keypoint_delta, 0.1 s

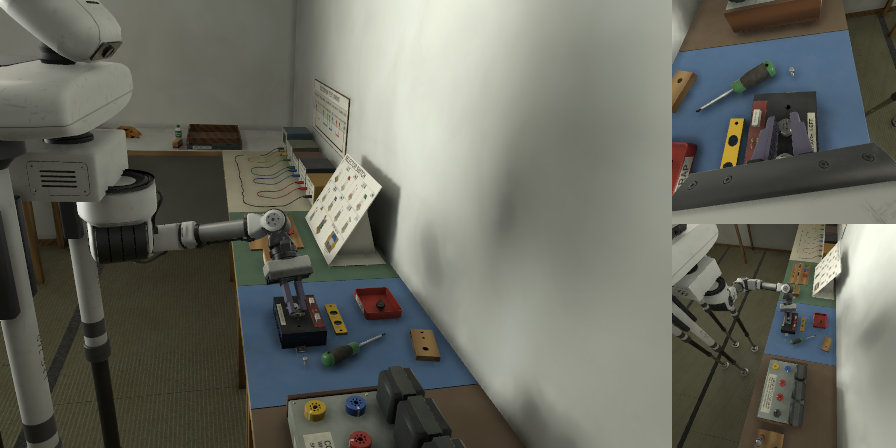R -51 638 1052, 31 70 -64, -90 1 -43, 18. Base. Camera 709, 2 37 93, 100 -7 0

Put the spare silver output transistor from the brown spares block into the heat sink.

R500505500484501493516501508 B500500500
